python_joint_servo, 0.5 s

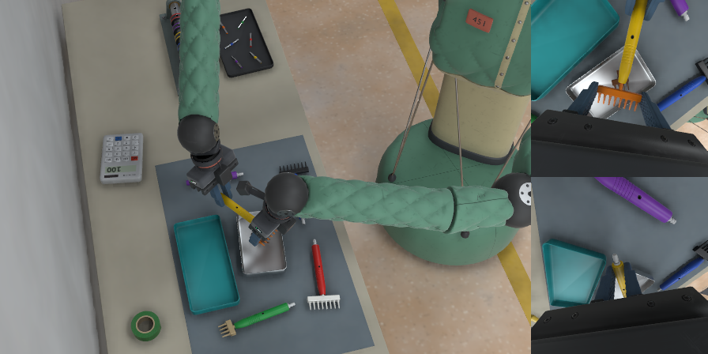R joints -48 132 29 95 131 -55 -58, 821 -423 63, 6 25 -97, -97 25 0, 17. L joints 80 -2 -71 65 -97 90 -40, 853 -298 63, -7 -28 -96, -97 24 0, 71. Torso joints 555. Camera 1620 117 1555, -49 -26 -83, -44 90 -2
right.servo_j([-0.831, 2.306, 0.498, 1.651, 2.291, -0.951, -1.007])
right.gripper.move(0.017)
left.servo_j([1.397, -0.040, -1.235, 1.128, -1.700, 1.566, -0.696])
left.gripper.move(0.071)
torso.move(0.555)

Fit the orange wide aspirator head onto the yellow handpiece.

right.servo_j([-0.840, 2.297, 0.508, 1.652, 2.299, -0.943, -1.021])
right.gripper.move(0.000)
left.servo_j([1.387, -0.064, -1.219, 1.115, -1.713, 1.557, -0.693])
left.gripper.move(0.061)
